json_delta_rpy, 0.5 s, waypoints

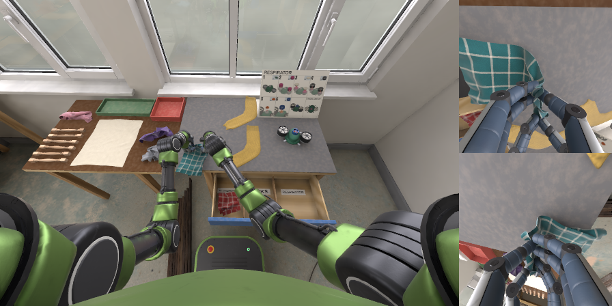R 625 143 846, 26 36 -90, -95 -5 -29, 0, tips 0 -8 145, 12 4 146, -12 4 147. L 629 213 845, 28 -13 -95, 94 -19 30, 0, tips 0 8 146, 12 -3 146, -12 -3 147. Base. Head 0 57. Camera 104 1 1601, 54 0 -84, 0 -100 0

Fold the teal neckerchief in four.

{"right": {"position": {"x": 30.4, "y": -5.2, "z": -16.9}, "rotation": {"roll": 0.6, "pitch": 2.3, "yaw": 0.4}, "thumb": {"thumb_x": 0.0, "thumb_y": 11.0, "thumb_z": -4.6}, "index": {"index_x": 0.0, "index_y": -9.2, "index_z": -4.3}, "middle": {"middle_x": 0.0, "middle_y": -9.6, "middle_z": -4.6}}, "left": {"position": {"x": 31.2, "y": -5.1, "z": -16.4}, "rotation": {"roll": 0.6, "pitch": 2.4, "yaw": 2.5}, "thumb": {"thumb_x": 0.0, "thumb_y": -28.5, "thumb_z": -17.1}, "index": {"index_x": 0.0, "index_y": 19.8, "index_z": -11.2}, "middle": {"middle_x": 0.0, "middle_y": 21.6, "middle_z": -11.9}}, "base": {"forward": 0.1, "left": 0.2, "turn_left": 0.0}}
